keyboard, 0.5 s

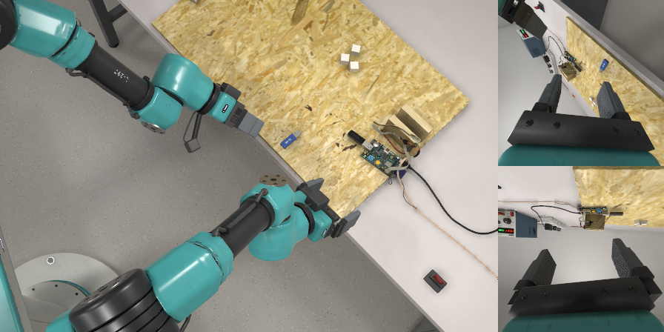R 179 1115 306, 72 52 46, -64 24 73, 94. L 2 1103 476, 75 61 -25, -41 73 54, 60. Camera 1267, 0 95 33, 100 0 0

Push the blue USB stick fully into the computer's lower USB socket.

R> d38 f26 w40 k29 q27 l26 L> d28 f29 s7 k30 q27 x7
